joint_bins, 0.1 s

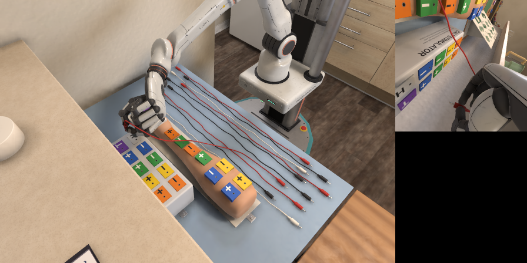R joints 10 22 96 87 47 146, 856 5 230, 96 -12 -24, 9 99 -12, 0, tips 25 52 154, 26 79 157, 9 62 100, -14 58 89, -30 56 80. Torso joints 362. Base. Camera 1013 553 860, -39 -48 -79, -74 67 -3

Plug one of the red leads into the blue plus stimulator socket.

123 134 125 146 123 126 0 128 128 128 128 128 128 128 128 128 128 128 128 128 128 128 128 128 128 128
